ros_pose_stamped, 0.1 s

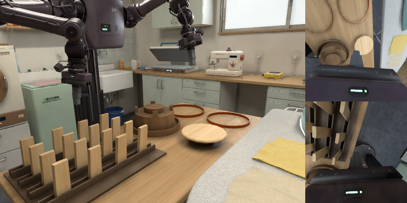R 273 -350 183, -9 -6 -99, -96 -28 10, 0. L 591 64 312, 24 -10 -97, 89 -37 26, 0. Base. Camera 1020 -852 401, -57 78 -26, 81 58 -3
right_pose: {position: {x: 0.2734, y: -0.3498, z: 0.1830}, orientation: {x: 0.799, y: -0.599, z: -0.016, w: 0.051}}
right_gripper: {position: 0.0000}
left_pose: {position: {x: 0.5909, y: 0.0638, z: 0.3118}, orientation: {x: 0.825, y: 0.550, z: 0.073, w: 0.109}}
left_gripper: {position: 0.0000}
base: {forward: 0.0000, left: 0.0000, turn_left: 0.000}

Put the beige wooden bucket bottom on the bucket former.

right_pose: {position: {x: 0.2795, y: -0.3475, z: 0.1825}, orientation: {x: 0.811, y: -0.581, z: -0.015, w: 0.057}}
left_pose: {position: {x: 0.5927, y: 0.0639, z: 0.3091}, orientation: {x: 0.834, y: 0.534, z: 0.080, w: 0.110}}
